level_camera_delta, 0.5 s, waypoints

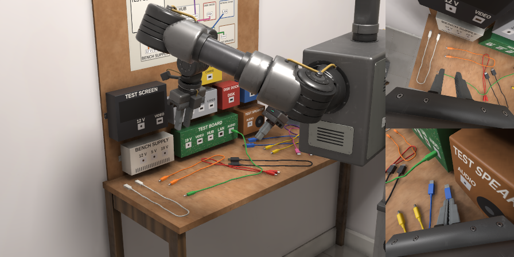R 236 760 1962, -64 74 -20, -29 1 96, 2. L -46 565 1575, -19 97 18, 69 0 72, 26. Base. Camera 780, -1 35 94, 100 2 0

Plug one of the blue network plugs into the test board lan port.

R561463527501477500498 L500500500 B500500500
